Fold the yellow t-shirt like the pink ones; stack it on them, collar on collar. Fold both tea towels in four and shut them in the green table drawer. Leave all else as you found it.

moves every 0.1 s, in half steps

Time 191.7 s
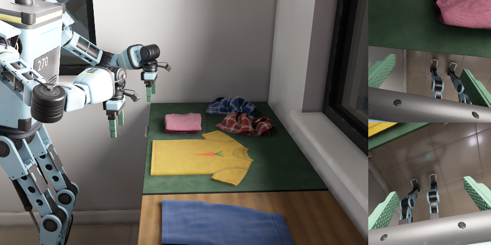C522 R438654607501600500493500400110e399603539 L460658712500600500493500400110e401626754

hold
B503498501
B509494502
B518488505
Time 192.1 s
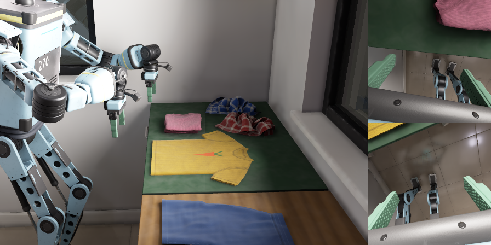C522 R440654606501600500494500400110e401603538 L462658711500600500494500400110e402626753

B527482507
B536476509
B543472510
B548469512
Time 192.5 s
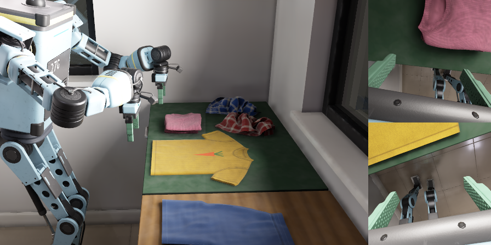C522 R457654597501600500497500400110e418603529 L476658702500600500496500400110e413626744

B551467513
B553466514
B554465514
B552466514
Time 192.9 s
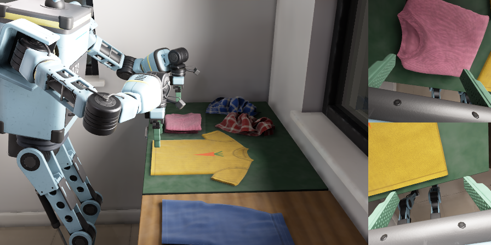C522 R482654585501600500501500400110e444603516 L496658691500600500501500400110e431626731

B549468512
B545471511
B539475510
B531480508
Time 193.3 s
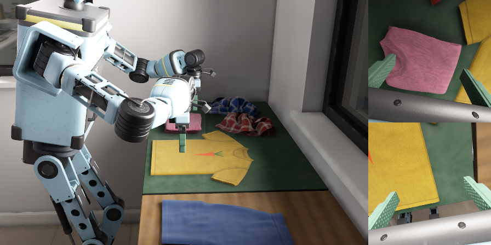C522 R502655576501600500504500400110e468603506 L513658683499600500504500400110e447626720

B523485506
B514490504
hold
hold
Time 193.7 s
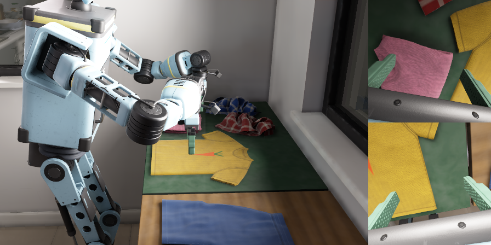C522 R507655574501600500505500400110e476603502 L517658681499600500505500400110e453626716

hold
hold
hold
hold
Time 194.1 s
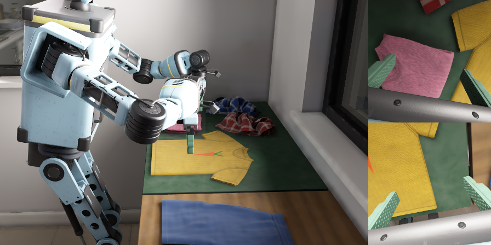C522 R507655574501600500505500400110e476603503 L517658681499600500505500400110e453626717

hold
hold
R513502501500486500495 L508500491500514500495e511486503
R527502504500474500490 L520500483500526500490e523474505
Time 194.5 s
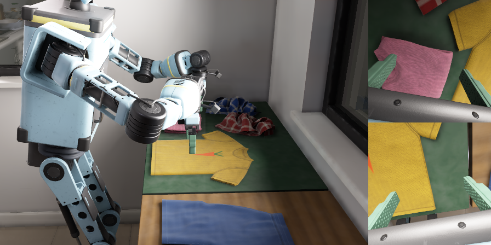C522 R509655575501600500512500401103e476602503 L518658680500600500498500400101e454625717

R534502505500468500500 L525500480500532500500e527468507
R534504505500468500495 L522502480500532500495e527468504
R533502504500468500500 L522498480500532500500e525468502
R531502502500468500495 L522498480500532500495e524470498
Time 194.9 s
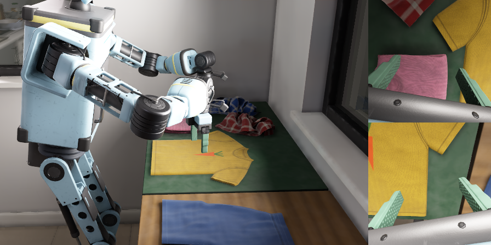C522 R516655575501600500535500406090e479601506 L523658676499600501474501403090e460618717

R531504505500468500500 L522500480500532500500e523480491
R533502507500468500495 L522500480499532499495e520488486
R533504504500468500500 L522502480499532499500e520492483
R533502504501468499495 L522500480500530500495
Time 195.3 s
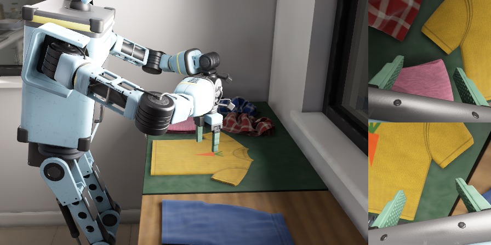C522 R523656577500600500557500417080e482599510 L528658671500600500452500412080e464614715

R533504504500468500500 L521500478500532500500
R533502504500468500495 L521500478500532500495
R531502505500468500500 L522500480500532500500
R533504504500468500495 L522500480500532500495
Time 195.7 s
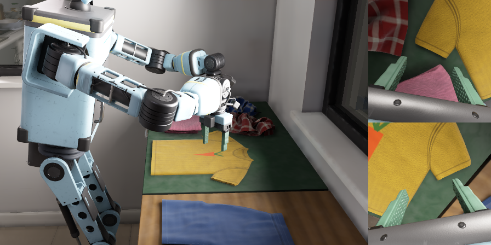C522 R530657577500600500575500433070e484598514 L533658667499600500432500427070e469612710

R533504504500468500500 L522500480499530499500
R533502504501468499495 L522500480500530500495
R531502505501468499500 L522500480501532499500
R530502504500468500495 L522500480500532497495
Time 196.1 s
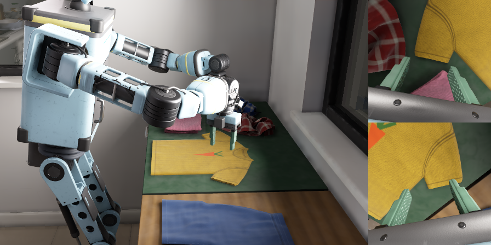C522 R536657578500600500587500451065e486597518 L537658663500600500418500442065e473610705

R533504504500468500500 L522500480500532500500
R533502504500468500495 L524500481500532500495
R533502504500468500500 L522500480500530500500
R533502504500468500495 L522500480500530500495
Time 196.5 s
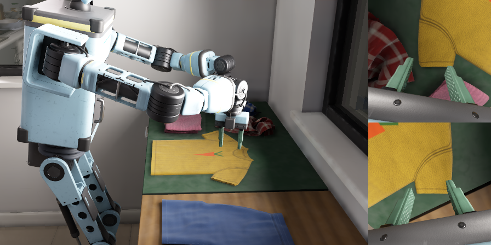C522 R544658579500600500597500476050e488596524 L542658658500600500406500466050e477607699

R531504505501468499500 L522500480500532500500
R531504505501468499495 L524500481499532499495
R533504504499468499500 L522500480499532499500
R530502504499470499500 L521500481501530499500
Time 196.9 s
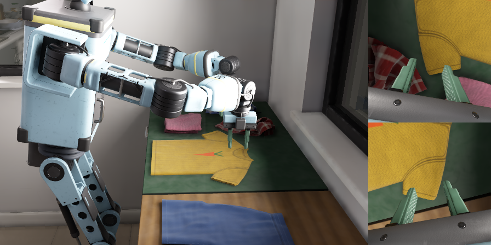C522 R551659580500600500600500500045e490595531 L547659654500600500401500489045e480605693

R518502501500482500500 L514500488501518499500
hold
R500500500
hold
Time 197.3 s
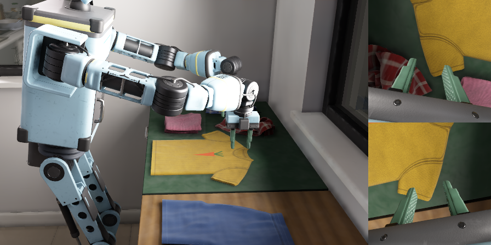C522 R552659580500600500600500505045e491595533 L548659653500600500400500495045e481604691

hold
hold
R500498500 L500496500
R501496501e507496490 Le504502510
R501494501501498499500e511502483 L500496500e509510517
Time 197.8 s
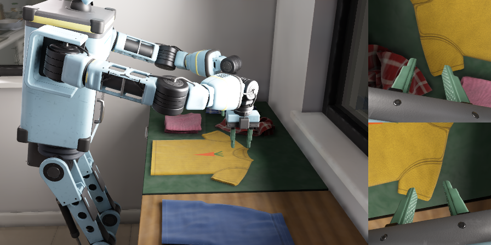C522 R552658580500600500600500505045e491594533 L548658653500600500400500495045e481603691

Re515514476 Le512522520
Re517518474 Le514526522
Re521524476 Le517534522
Re521528476 Le519538521
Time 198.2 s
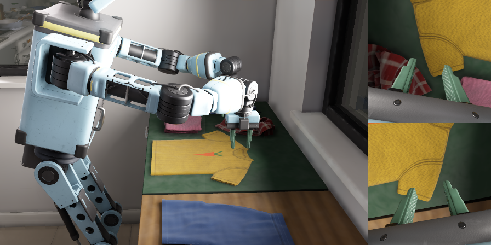C522 R552659580500600500600500506045e495599528 L548659653500600500400500494045e484609696

Re521530478 Le519538518
Re518530481 L500494500e519536515
Re517532486 Le519536512
R500498500e515530490 L499498499e517534508
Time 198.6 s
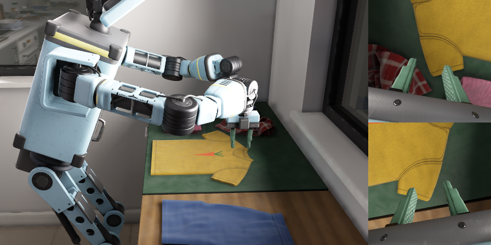C522 R552658580500600501600499506045e499606523 L548658653500600500400500494045e488618699

R500500500499500501500e514528491 L500500500e516532507
Re511524494 Le514528505
R500502500e510522496 L500502500e511524503
Re507518496 L500500500e510518501
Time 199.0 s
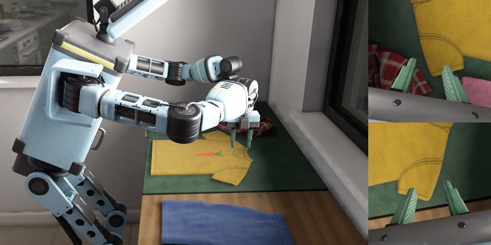C522 R552658580500600500600500506045e501611522 L548658653501600500400501494045e491624700

R500504500 L499504499e506514500
Le503508500
hold
hold
hold
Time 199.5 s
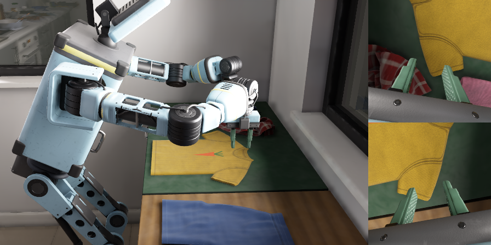C522 R552658580500600500600500506045e502613522 L548658653501600500400501494045e492626701

hold
R509520508 L511520494e503498494
R520538517 L521538487e508492489
R526548519 L524548484
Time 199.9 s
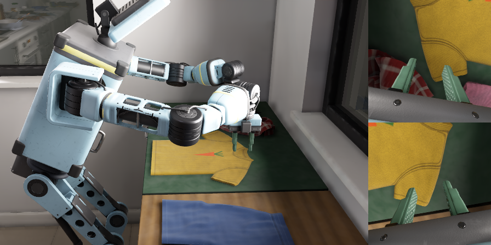C522 R554662582500600500600500506045e502615525 L550662651500600500400500494045e493625699

R523548517 L522548486
R516550513 L517548488
R511552508 L510552493
R507554504 L504556496
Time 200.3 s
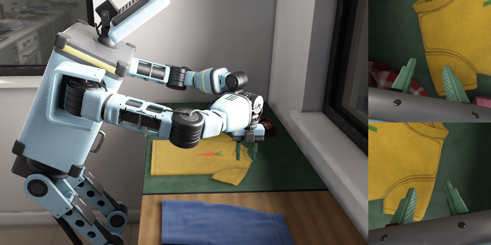C522 R558674585500600500600500506045e503619530 L554675649500600500400500494045e493628695

R501556501 L503554497
R500556500 L503554500
R500552500 L500550500
R500532500 L499534501
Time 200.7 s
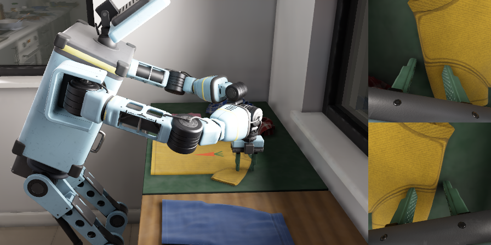C522 R559684585500600500600500506045e502625532 L554685649500600500400500494045e492633694

hold
hold
R500518500 L503506500
R500520500 L503510500
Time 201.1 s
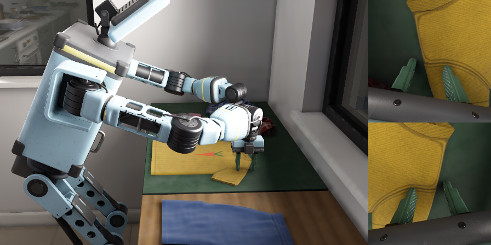C522 R559684585499600500600501506045e502625533 L554686649500600500400500494045e491634693

hold
hold
R500524500 L503512500
R500526500 L503514500
L503516500
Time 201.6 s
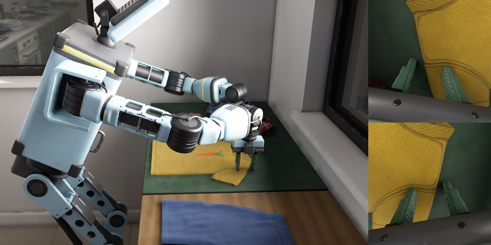C522 R559684585499600500600501506045e502625533 L554686649500600500400500495045e492633693

hold
hold
R500516500 L503510500
R500508500 L503506500
hold
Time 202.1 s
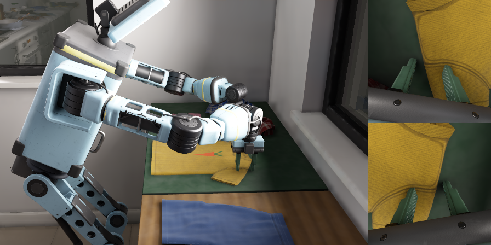C522 R558684585499600500600501506045e502625533 L554686648499600500400499495045e492634693

R500506500
L500506500
R500508500
hold
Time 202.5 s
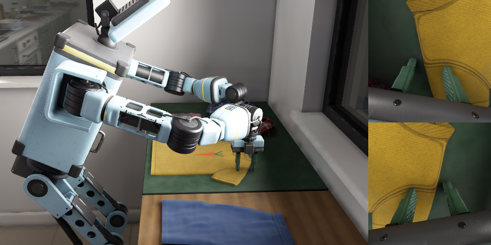C522 R559684585500600500600500506045e502625532 L554686648500600500400500495045e492634693

R500508500501502499494 L501506501500500500494
hold
hold
R500508500500500500497
